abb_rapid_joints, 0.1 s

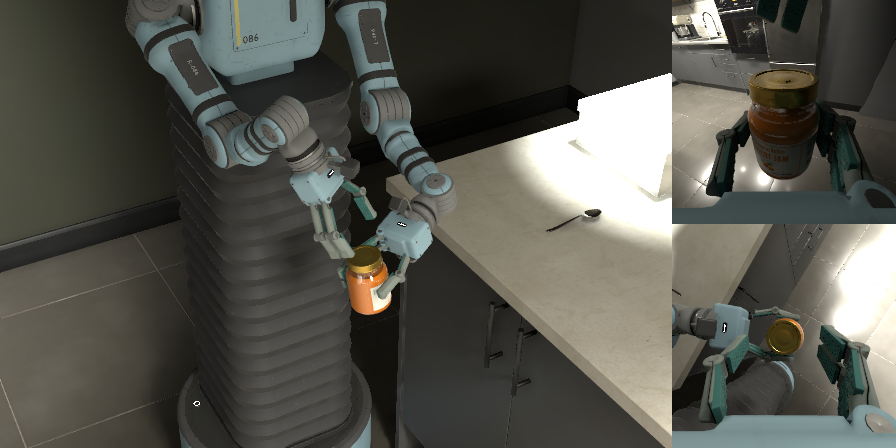R joints 51 -8 78 17 -109 165, 551 -70 227, 29 39 -87, 52 -83 -20, 87. L joints 37 -7 46 -111 61 -93, 558 -52 119, 38 -88 -28, -92 -38 -7, 70. Torso joints 488. Camera 1754 -743 1186, -73 39 -57, 47 88 -1
T_ROB_R: MoveAbsJ [51.3,-8.1,78.4,17.3,-109.3,164.9], vmax, fine, tool0;
T_ROB_R: g_MoveTo 86.8;
T_ROB_L: MoveAbsJ [37.0,-7.4,45.9,-111.1,60.7,-92.9], vmax, fine, tool0;
T_ROB_L: g_MoveTo 70.2;
Set_torso [487.9];

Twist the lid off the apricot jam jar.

T_ROB_R: MoveAbsJ [53.0,-8.7,74.6,15.8,-109.0,164.7], vmax, fine, tool0;
T_ROB_L: MoveAbsJ [36.8,-7.4,46.5,-111.2,60.9,-92.6], vmax, fine, tool0;
T_ROB_L: g_MoveTo 60.3;
